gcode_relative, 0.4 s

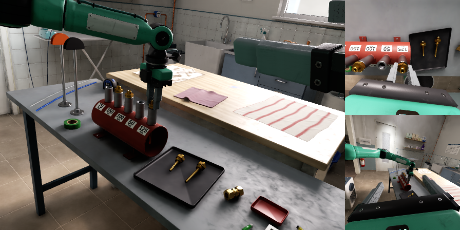R 480 -52 1282, 15 99 -7, 94 -12 33, 110. L 683 461 991, 0 0 -100, 3 -100 0, 26. Camera 247 -172 1291, 58 71 -40, 80 -60 11

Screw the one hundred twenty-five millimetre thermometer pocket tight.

T2 G91 G1 X0.0 Y0.0 Z0.0 A0.0 B0.0 C-51.0 S0.5
